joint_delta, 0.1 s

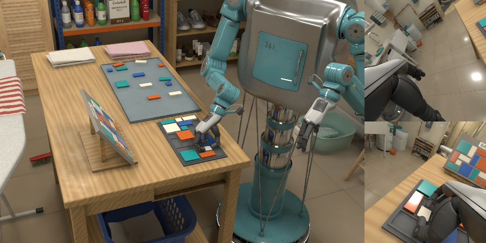R joints 18 11 -45 101 -14 -78 82, 460 -69 857, 15 27 -95, 87 -49 0, 13, tips 18 27 107, 18 65 108, 7 45 63. L joints 5 28 -5 144 20 -104 26, 361 252 1006, -3 0 -100, -100 0 3, 96, tips 15 12 123, 21 -106 124, 4 -106 125. Torso joints 390. Base. Camera 1524 619 1782, -67 -51 -54, -62 78 3

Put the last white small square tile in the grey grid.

R500500500501500499500502t500499500i500503500m500500500 B500500500
